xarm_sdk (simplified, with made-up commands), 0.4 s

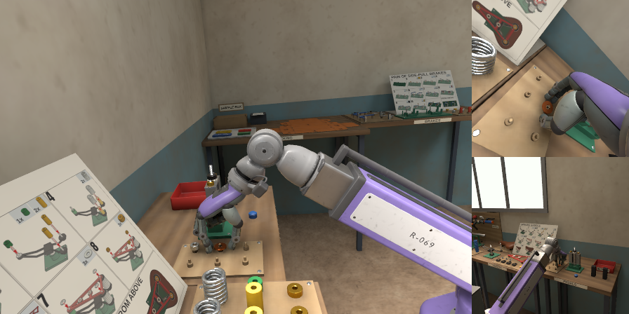R 567 -197 841, 0 0 -100, 96 -29 0, 32, tips 14 22 122, 24 69 123, 6 69 122, -8 29 66, -17 30 58. Base. Camera 632 365 1181, -20 -94 -26, -97 23 -9
arm.set_servo_cartesian([566.9, -196.6, 841.4, 180.0, 0.2, 73.2])
arm.set_gripper_position(293)
arm.move_thumb(14.0, 21.9, 121.6)
arm.move_index(24.1, 68.7, 123.0)
arm.move_middle(5.9, 69.4, 122.3)
arm.move_ring(-7.6, 28.7, 66.1)
arm.move_little(-17.5, 30.3, 58.1)
base.move(0.0, 0.0, 0.0)

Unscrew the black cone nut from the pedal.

arm.set_servo_cartesian([567.3, -196.4, 842.8, 180.0, 0.1, 73.3])
arm.set_gripper_position(370)
arm.move_thumb(14.5, 18.9, 121.9)
arm.move_index(24.1, 75.5, 123.0)
arm.move_middle(5.9, 74.2, 123.1)
arm.move_ring(-8.3, 30.4, 72.7)
arm.move_little(-17.6, 31.2, 68.4)
base.move(0.1, -0.1, 0.0)
